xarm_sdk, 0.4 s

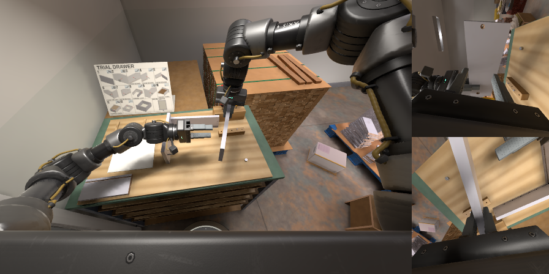R 571 -94 1102, 1 0 -100, 20 98 0, 15. L 479 -10 1095, 7 -100 -6, 20 7 -98, 54. Base. Head 0 52. Camera 125 2 1514, 62 0 -79, 0 -100 0
right.set_servo_cartesian([571.4, -93.9, 1101.8, -180.0, 0.7, 168.2])
right.set_gripper_position(114)
left.set_servo_cartesian([479.5, -9.9, 1094.6, -93.5, 11.7, -176.4])
left.set_gripper_position(414)
base.move(0.0, 0.0, 0.0)
head.move(0.0, 52.1)

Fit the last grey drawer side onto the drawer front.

right.set_servo_cartesian([571.6, -95.5, 1102.0, -180.1, 0.4, 168.2])
right.set_gripper_position(0)
left.set_servo_cartesian([499.5, 24.1, 1116.8, -110.5, 39.3, -199.6])
left.set_gripper_position(326)
